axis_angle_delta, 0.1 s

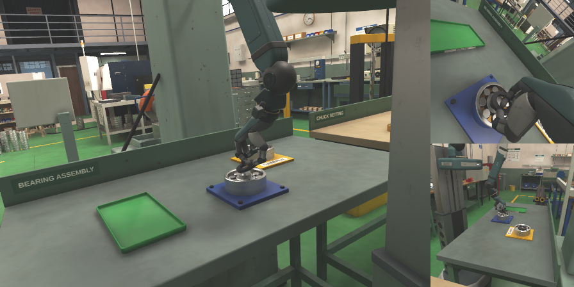R 336 155 75, -13 -7 -99, 88 45 -14, 2, tips 18 34 107, 18 56 109, 6 45 62. Base. Camera -348 425 318, 94 -24 -23, -27 -96 -9

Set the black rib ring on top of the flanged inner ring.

position: -0.1 0.5 -0.4; rotation: 0.41 0.30 0.86 0.3; gripper: 0.0; thumb: 0.2 1.2 -0.6; index: 0.3 -1.1 -0.8; middle: 0.0 0.0 0.0
base: 0.0 0.0 0.0
